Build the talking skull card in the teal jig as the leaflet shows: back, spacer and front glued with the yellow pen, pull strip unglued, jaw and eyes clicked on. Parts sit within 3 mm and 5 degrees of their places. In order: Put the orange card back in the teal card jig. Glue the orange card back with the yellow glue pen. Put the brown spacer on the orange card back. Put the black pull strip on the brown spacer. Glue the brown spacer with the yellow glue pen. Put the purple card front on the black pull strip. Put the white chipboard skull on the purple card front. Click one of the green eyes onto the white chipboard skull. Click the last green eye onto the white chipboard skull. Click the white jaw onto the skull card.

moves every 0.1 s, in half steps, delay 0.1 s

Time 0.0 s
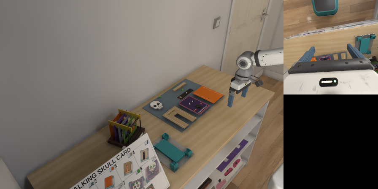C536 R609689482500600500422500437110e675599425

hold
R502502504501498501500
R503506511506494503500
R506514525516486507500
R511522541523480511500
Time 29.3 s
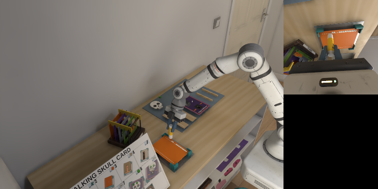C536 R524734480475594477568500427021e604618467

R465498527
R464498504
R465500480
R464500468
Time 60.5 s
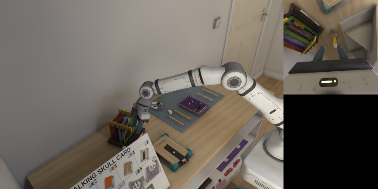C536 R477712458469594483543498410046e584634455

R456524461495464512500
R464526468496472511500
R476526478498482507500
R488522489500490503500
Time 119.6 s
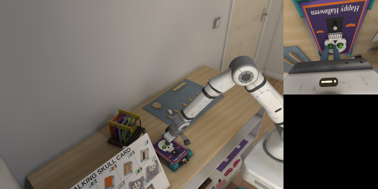C536 R522751471477594525427500432014e594624451

R500476503
hold
R498490501
hold
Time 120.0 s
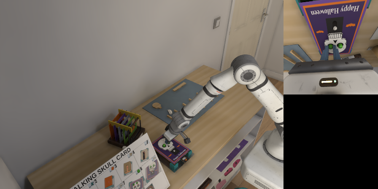C536 R522748472477594525427500432014e595622451

hold
hold
hold
hold
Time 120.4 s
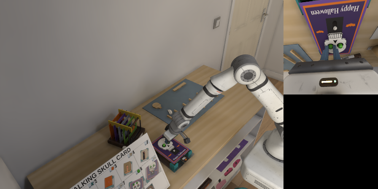C536 R522748472477594525427500432014e595622450

R503500500
R504502499
R502506499
R500512497
R500516500
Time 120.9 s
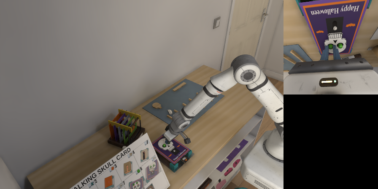C536 R522749472477594525427500432014e595622450

R500514500
R500510500
hold
hold
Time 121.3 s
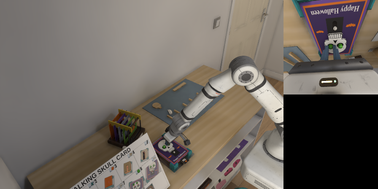C536 R522751471477594525427500432014e594624451

hold
hold
R500502500
R500500500500500500510
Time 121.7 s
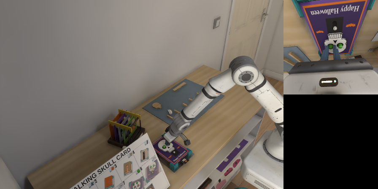C536 R522751471476594525427500432014e594624451

hold
hold
hold
hold
hold
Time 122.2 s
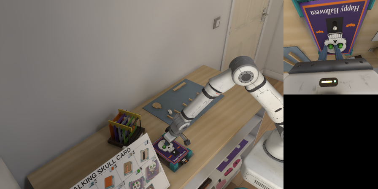C536 R522752471476594525427500432024e594624451

R501488502
R502474506500498500500
R505458530499488496500
R506454556496478493533
R507468566493474492500
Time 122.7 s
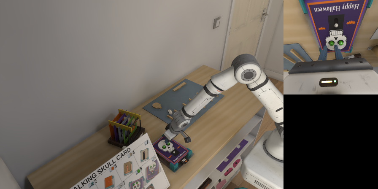C536 R522747474477594524429501429024e597621452

R507486560495474494500
R506496556496476493500
R507498560496476493500
R511500580496468490500
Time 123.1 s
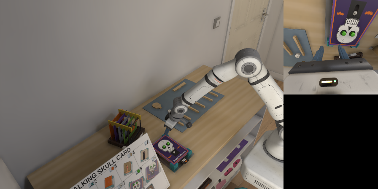C536 R524742487478596516443501418052e600620460

R514500602497458487500
R516500613495454485500
R516502616495452485500
R517502615497452484500
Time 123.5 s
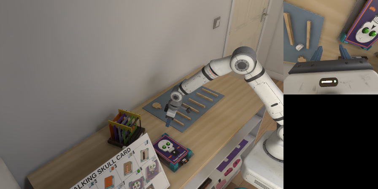C536 R526742506483598507468501405057e600624472

R517500615498454483500
R516502610500456484500
R515506603500458487500
R512514587501464489500
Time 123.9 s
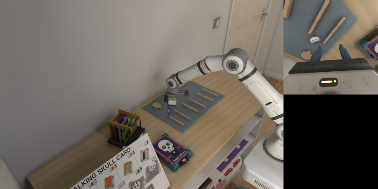C536 R530743530493600501501501400057e598633486

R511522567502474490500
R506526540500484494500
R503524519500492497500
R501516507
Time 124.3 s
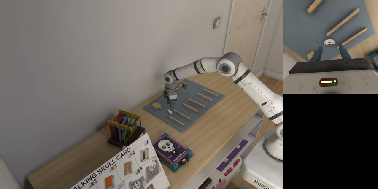C536 R532747545500600499522499402057e596642495

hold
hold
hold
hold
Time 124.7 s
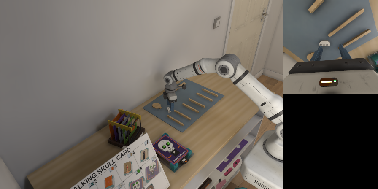C536 R532749546500600500523500403057e595644496

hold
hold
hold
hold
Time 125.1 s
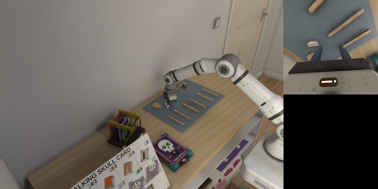C536 R532749546500600500523500403057e595644496

hold
R495502525500498500500
R491506550500496500500
R488512569500494500500
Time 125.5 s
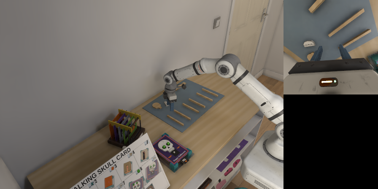C536 R531749547500600500523500403057e595645497

R486514570501492502500
R487520559503494500500
R491526545503496500500
R495530525
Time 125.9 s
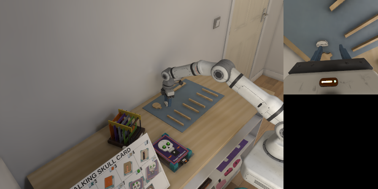C536 R529752561500600500528500404057e593657504

R499526508
R500520500
R502516499500500500500
R500510500
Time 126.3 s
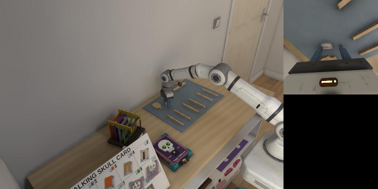C536 R528758564500600501529501404057e592663507

hold
hold
R500508500499500498460
R500508500497500500460
R500508500498500501460
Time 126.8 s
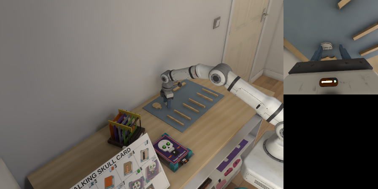C536 R528758564500600501529501404056e591663507

R502508496499500498460
R503508495499500498460
hold
hold
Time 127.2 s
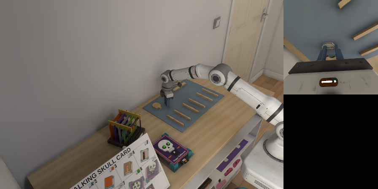C536 R528758564500600501529501404021e591663507

hold
hold
hold
hold
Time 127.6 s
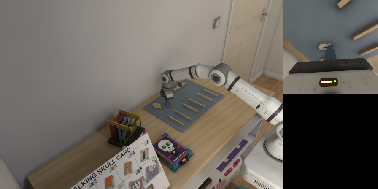C536 R528758564500600501529501404000e592663507

hold
R500496500
R500482503
R499476511
R497478518500502500540
R496488522500504500540
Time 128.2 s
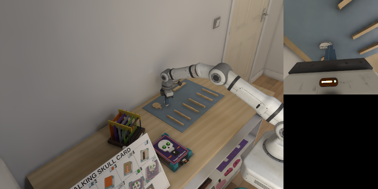C536 R528755565500600501529501404000e592662507

R496490520500502500540
R499492511500502500540
R500496503500500500540
R500500500500500500537
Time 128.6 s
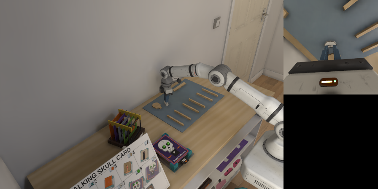C536 R527753569500600501527501404020e592665508

hold
hold
R500500500
hold
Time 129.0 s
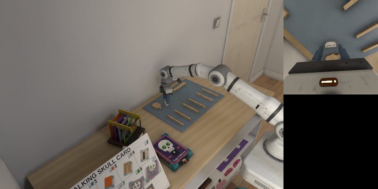C536 R527753569500600501527501404056e592665508

hold
hold
R498510501
R498522501
R498530501
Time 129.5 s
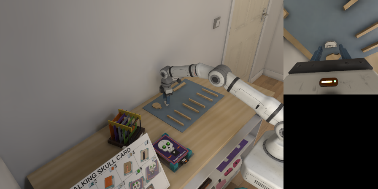C536 R527754569500600501527501404057e592666509

R500528500
R500520500
hold
hold
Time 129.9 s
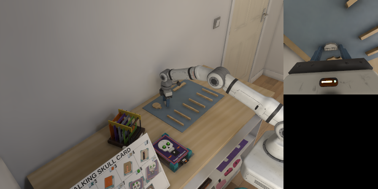C536 R527759570500600501527501404057e591670509

R500498497500500500460
R502498499500500500460
R500498500500500500460
R500498500500500500460
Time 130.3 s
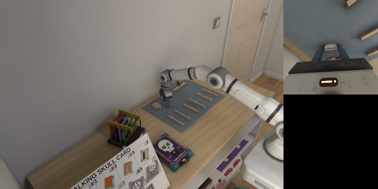C536 R527759569500600501527501404046e591669509

R500500500500500500490
R500500500500500500490
R500500500500500500490
hold
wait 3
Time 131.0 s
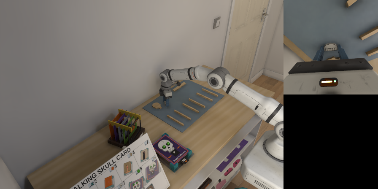C536 R527759569500600501527501404045e591670509

R502488499
R500472497
R501444489500504500500
R502426472500508500500
R500428442500516500500
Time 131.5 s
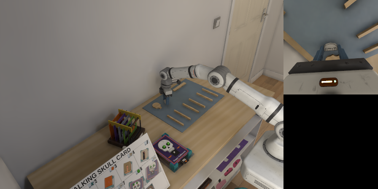C536 R527754569500600500526500403045e592666508

R501446415499524498500
R500470399497528500500
R501486394498530501500
R502496390500530500500
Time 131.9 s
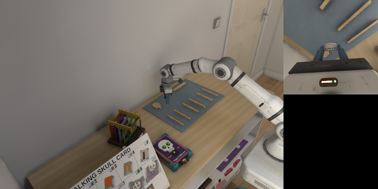C536 R527742553500600500511500401045e594648498

R501498388499530498500
R500500389499532498500
R501498391498532501500
R501498391498530501500
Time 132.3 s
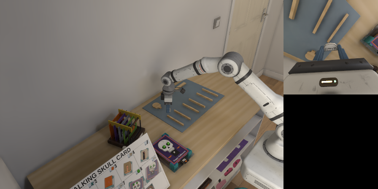C536 R527742530500600501488501401045e595636486

R501498391500530500500
R501500391499532498500
R501500391497532500500
R501498391498530501500
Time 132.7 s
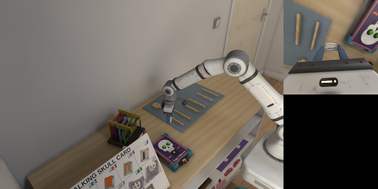C536 R527742506500600501465501406045e595628474

R501500391500530500500
R501500391500530500500
R499500392497530500500
R502504398497530500500
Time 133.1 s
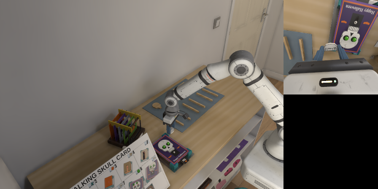C536 R527742483500600501445501416045e596624463

R501512406500526500500
R500520426500520500500
R500528445498516501500
R499528469498510501500
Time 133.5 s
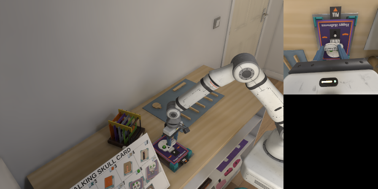C536 R528744464500600501431501428045e595623453

R501524486
R502514496
R502506499
hold
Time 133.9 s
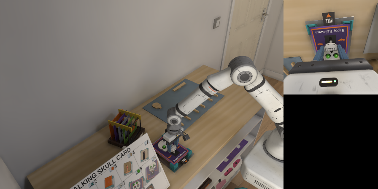C536 R528749460500600500427500431045e593624452

hold
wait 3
R505506490500502500500
R510512484
R509514487
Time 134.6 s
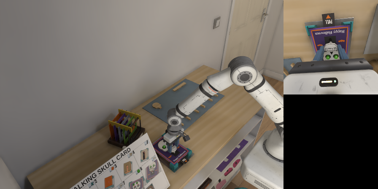C536 R528750458500600500427500432045e593624451

R505514496
R502516499
R500516500
R500516500
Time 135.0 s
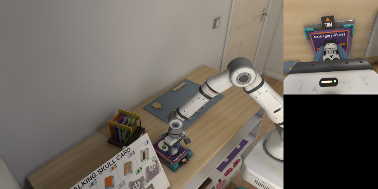C536 R529753457500600500427500432045e592625451

R500520500
hold
hold
R500510500
R500500500
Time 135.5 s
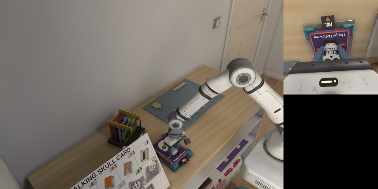C536 R529753457500600500427500432045e591626451

R500494500
R500488500
hold
R500490500
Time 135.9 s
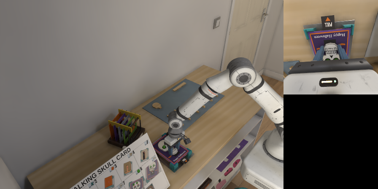C536 R529753457500600500427500432045e592625451

hold
hold
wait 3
R500506500
R500510500500500500510
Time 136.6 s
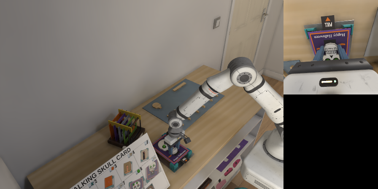C536 R529752457500600500427500432045e592625451

R500508500500500500509
hold
R502502499
hold
